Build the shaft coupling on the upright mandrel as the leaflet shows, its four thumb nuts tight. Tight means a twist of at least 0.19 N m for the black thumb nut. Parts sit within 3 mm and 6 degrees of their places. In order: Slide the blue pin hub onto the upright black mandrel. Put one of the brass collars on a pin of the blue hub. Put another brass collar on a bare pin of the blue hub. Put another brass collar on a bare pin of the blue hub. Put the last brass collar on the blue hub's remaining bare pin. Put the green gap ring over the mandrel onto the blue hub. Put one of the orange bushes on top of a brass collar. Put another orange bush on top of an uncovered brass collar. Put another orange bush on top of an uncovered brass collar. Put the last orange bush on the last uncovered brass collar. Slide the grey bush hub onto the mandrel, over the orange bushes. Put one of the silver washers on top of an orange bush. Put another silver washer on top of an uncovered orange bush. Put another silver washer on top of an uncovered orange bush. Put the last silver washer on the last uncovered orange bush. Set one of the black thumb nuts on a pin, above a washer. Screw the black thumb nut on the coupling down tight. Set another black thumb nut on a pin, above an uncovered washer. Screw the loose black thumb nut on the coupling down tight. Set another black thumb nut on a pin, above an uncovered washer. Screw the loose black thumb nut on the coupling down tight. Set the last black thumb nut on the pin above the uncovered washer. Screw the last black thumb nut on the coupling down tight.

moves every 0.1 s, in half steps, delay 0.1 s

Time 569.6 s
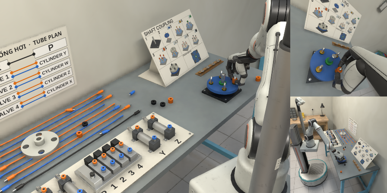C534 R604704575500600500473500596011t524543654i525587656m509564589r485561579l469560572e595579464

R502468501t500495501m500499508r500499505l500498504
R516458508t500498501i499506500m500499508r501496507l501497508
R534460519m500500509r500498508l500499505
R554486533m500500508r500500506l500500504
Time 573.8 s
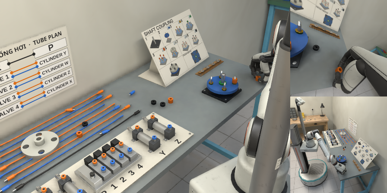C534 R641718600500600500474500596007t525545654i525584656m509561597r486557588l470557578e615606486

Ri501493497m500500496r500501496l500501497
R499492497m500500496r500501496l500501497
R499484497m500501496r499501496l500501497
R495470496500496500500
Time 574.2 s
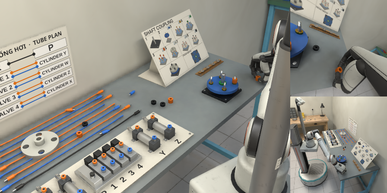C534 R641717600500600500474500596007t525545654i525584656m509562592r486558583l470558574e615606486

R491454497500490500500
R474442495500482500500m500502498r500502498l500501499
R448436489500472500500
R431440485500466500500
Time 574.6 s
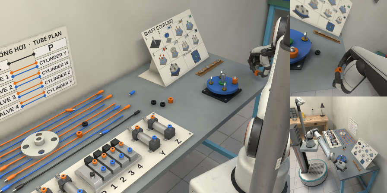C534 R635705599500600501461499592008t525545654i525584656m509564589r486560580l469560572e612601483

R425452483500464500500
R423460482497464501500
R423462484497464501500
R425464483497464501500
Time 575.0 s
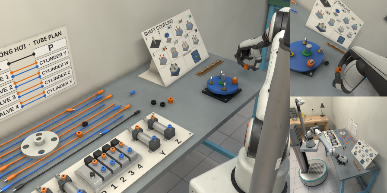C534 R618696596501600501437500578008t525545654i525584656m509564589r486560579l469560572e607597482

R425462483499464502500
R423460484499464502500
R419460483497464501500
R421476483497466501500
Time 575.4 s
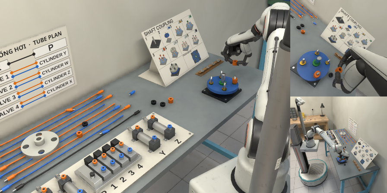C534 R602688593501600501419500558008t525545654i525584656m509564589r486560579l469560572e602595482

R425500485497468501500
R441524487497474501500
R469534491499484502500
R491528495
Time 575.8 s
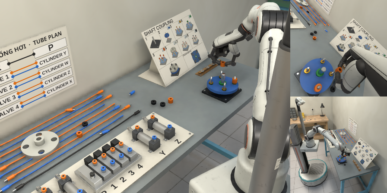C534 R590690591501600500410501543008t525545654i525584656m509564589r486560579l469560572e598597484

hold
R501502498
hold
hold
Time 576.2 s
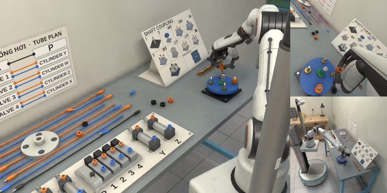C534 R590693591500600500409500542008t525545654i525584656m509564589r486560579l469560572e599598485

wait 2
R501502496
R503506497
R503508497
R501508498
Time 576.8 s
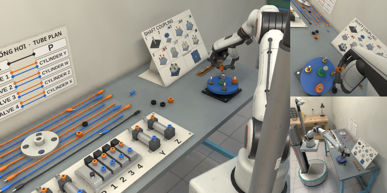C534 R590694591500600500409500542008t525545654i525584656m509564589r486560579l469560572e599599486

R501508498
R499510497
R499508497
R499508497
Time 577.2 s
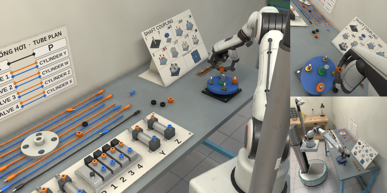C534 R590696591500600500409500542008t525545654i525584656m509564589r486560579l469560572e599600486

R499508497
R499510497
R499510497
R501510498
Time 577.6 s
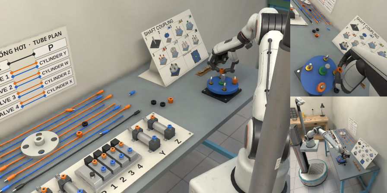C534 R590699591500600500409500542008t525545654i525584656m509564589r486560579l469560572e599600487

R501508498
R501508496
R500508496
R499510497
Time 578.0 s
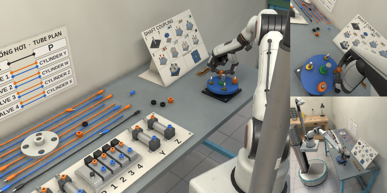C534 R590702591500600500409500542008t525545654i525585656m509564589r486560579l469560572e599601487

R501510498
R501508498
R501506498
R499504497
